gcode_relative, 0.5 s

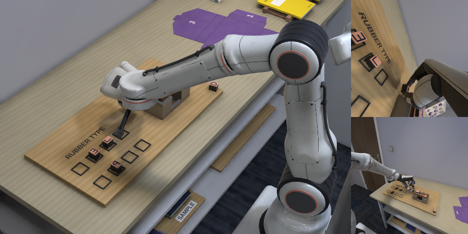R 618 -76 74, -2 -63 -78, 100 -6 3, 6, tips 22 48 176, 22 88 178, 9 63 91, -14 59 81, -31 59 73. Base. Camera -112 888 1106, 39 -63 -67, -83 -55 4

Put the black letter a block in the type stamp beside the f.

G91 G1 X-15.6 Y-32.4 Z81.0 A0.0 B-0.1 C0.7 S0.0
M100 (middle) 0.1 1.0 -1.4
M100 (ring) -0.5 2.8 -1.2
